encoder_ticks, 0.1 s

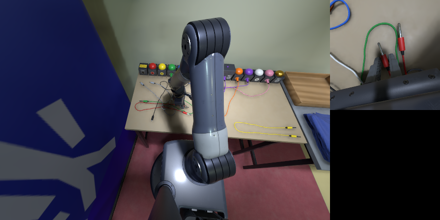R joints -20 49 100 -22 41 139, 426 76 21, -4 -28 -96, -98 18 -1, 20. Torso joints 498. Base. Head 5 62. Camera 5 160 729, 47 4 -88, 9 -100 0
1818,2603,3191,1796,2515,3628,20,498,0,0,2048,2105,2752

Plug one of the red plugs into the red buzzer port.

1815,2612,3186,1796,2512,3632,20,498,0,0,2048,2105,2752
